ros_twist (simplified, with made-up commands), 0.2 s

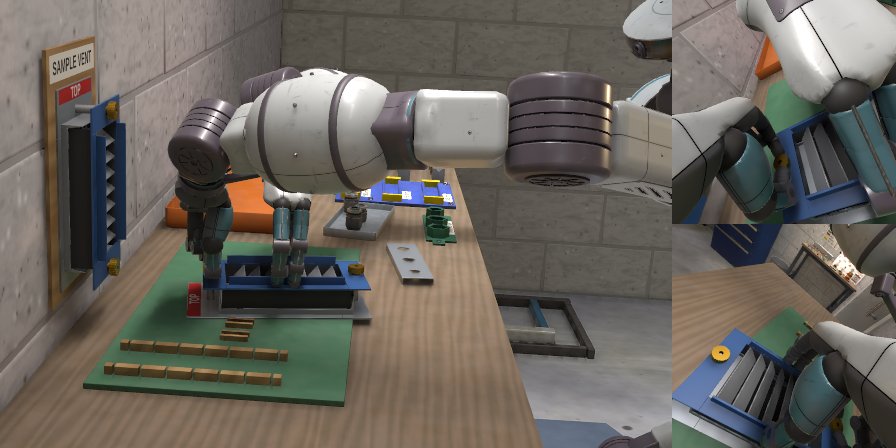R 781 205 70, 3 1 -100, -16 99 1, 97, tips 21 0 153, 30 117 154, 6 118 154. L 891 223 51, 1 -2 -100, -29 96 -2, 5, tips 24 -39 132, 26 -76 135, 9 -54 86. Base. Camera 688 1595 512, 1 -96 -26, -100 -3 5

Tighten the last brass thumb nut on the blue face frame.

right_twist: {linear: {x: 0.000, y: 0.000, z: 0.000}, angular: {x: 0.00, y: 0.00, z: 0.00}}
right_gripper: {position: 0.082}
right_thumb: {thumb_x: 0.000, thumb_y: 0.000, thumb_z: 0.000}
right_index: {index_x: 0.000, index_y: 0.000, index_z: 0.000}
right_middle: {middle_x: 0.000, middle_y: 0.000, middle_z: 0.000}
left_twist: {linear: {x: 0.002, y: -0.004, z: -0.004}, angular: {x: -0.02, y: 0.01, z: -0.51}}
left_gripper: {position: 0.000}
left_thumb: {thumb_x: 0.000, thumb_y: 0.000, thumb_z: 0.000}
left_index: {index_x: 0.000, index_y: 0.000, index_z: 0.000}
left_middle: {middle_x: 0.000, middle_y: -0.001, middle_z: -0.013}
cmd_vel: {linear: {x: 0.000, y: 0.000}, angular: {z: 0.00}}
